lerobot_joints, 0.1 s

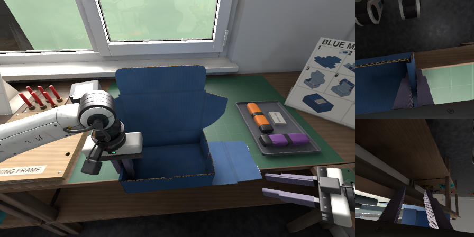R joints 86 104 -127 117 -26 29 -106, 341 -307 744, 47 69 -55, -83 56 0, 43. L joints 69 36 -75 114 -104 98 -105, 394 124 776, 1 0 -100, -1 100 0, 9. Torso joints 255. Base. Head -5 43. Camera 151 -8 1229, 72 -6 -69, -8 -100 0
{"right_j1.pos": 85.8, "right_j2.pos": 103.6, "right_j3.pos": -127.0, "right_j4.pos": 116.8, "right_j5.pos": -26.0, "right_j6.pos": 29.5, "right_j7.pos": -105.6, "right_grip.pos": 34, "left_j1.pos": 69.4, "left_j2.pos": 36.1, "left_j3.pos": -75.1, "left_j4.pos": 114.3, "left_j5.pos": -104.4, "left_j6.pos": 98.4, "left_j7.pos": -104.6, "left_grip.pos": 7, "t1.pos": 255.4, "forward.pos": 0.0, "left.pos": 0.0, "turn_left.pos": 0.0, "pan.pos": -4.6, "tilt.pos": 43.5}

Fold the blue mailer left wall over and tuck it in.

{"right_j1.pos": 86.3, "right_j2.pos": 101.0, "right_j3.pos": -128.9, "right_j4.pos": 117.4, "right_j5.pos": -24.2, "right_j6.pos": 26.0, "right_j7.pos": -106.9, "right_grip.pos": 33, "left_j1.pos": 69.0, "left_j2.pos": 36.2, "left_j3.pos": -75.4, "left_j4.pos": 113.9, "left_j5.pos": -104.6, "left_j6.pos": 98.2, "left_j7.pos": -104.8, "left_grip.pos": 6, "t1.pos": 255.1, "forward.pos": 0.2, "left.pos": 0.0, "turn_left.pos": 0.0, "pan.pos": -4.7, "tilt.pos": 43.5}
